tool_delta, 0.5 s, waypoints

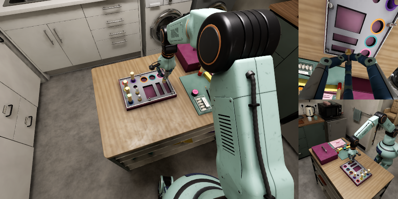R 86 597 517, 0 100 1, -4 -1 100, 9, tips 0 -11 146, 11 6 147, -12 7 146. Base. Head 7 59. Camera 701, 0 85 52, 100 0 0

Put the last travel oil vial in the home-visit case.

R641496506500500508491t500511494i485491491m514491492 B500500500
